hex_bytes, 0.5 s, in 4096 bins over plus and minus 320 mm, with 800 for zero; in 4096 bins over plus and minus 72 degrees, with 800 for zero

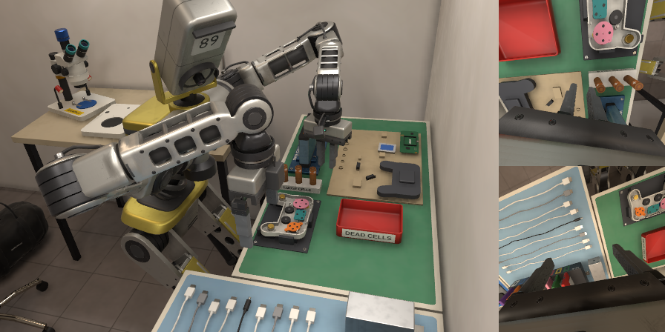R -26 491 588, 0 100 0, 39 0 92, 110. L 146 633 966, 0 100 0, -82 0 58, 21. Base. Camera 738, -5 54 84, 100 9 0

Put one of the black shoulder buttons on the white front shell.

80080080080080080000053875B8937FC80466ED04800800800
